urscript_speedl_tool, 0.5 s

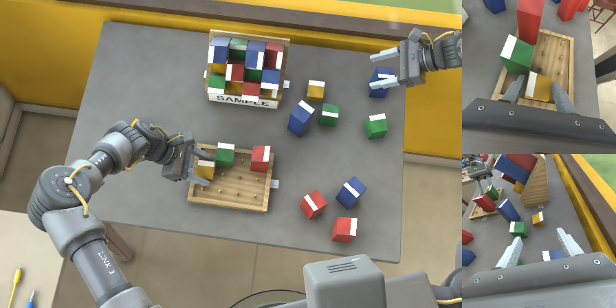R 368 1228 713, -80 59 8, 10 0 99, 70. L -70 1328 479, 70 71 -10, -14 0 -99, 56. Base. Camera 1366, 0 93 37, 100 0 0

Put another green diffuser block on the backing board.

speedl(in_tool([0.066, -0.125, 0.145, -0.09, -0.24, 0.08]), a=5) # right
rq_move(92) # right
speedl(in_tool([0.024, -0.007, -0.043, 0.05, 0.00, -0.05]), a=5) # left
rq_move(125) # left
set_base([0.000, 0.000, 0.000])
